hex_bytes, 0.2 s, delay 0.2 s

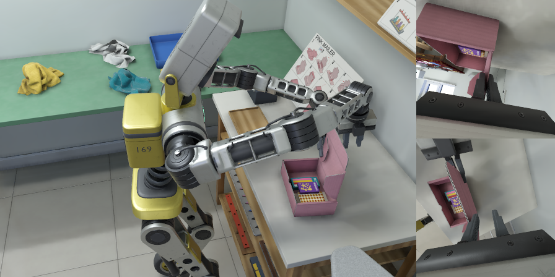R 470 863 973, 16 98 8, 99 -17 3, 30. L 425 1003 1072, 3 57 -82, 100 0 4, 6. Base. Camera 1121, 0 66 75, 100 0 0

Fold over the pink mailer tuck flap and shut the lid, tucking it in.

8057FE802800800800BAA800800800800800800FEF800800800
